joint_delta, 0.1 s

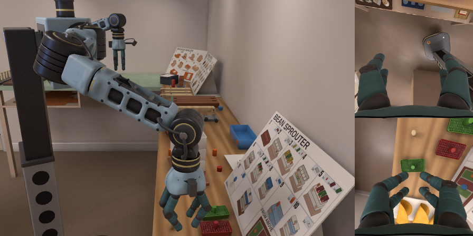R joints 88 121 -113 83 95 -65 -27, 147 -680 111, 0 1 -100, 98 -21 0, 21, tips 19 -18 131, 19 19 131, -19 19 131, -19 -19 130. L joints 34 80 -19 133 94 -107 118, 342 308 303, 0 0 -100, -34 -94 0, 112, tips 19 66 131, 19 -66 131, -19 -66 131, -19 66 131. Torso joints 826. Base. Camera -144 -1157 543, 46 82 -32, 87 -49 1

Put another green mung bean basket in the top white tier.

R532454386440524585475501t500499500i500500500m500500500r500499500 L499502500500500501499500i500500500m500500500 B500500500
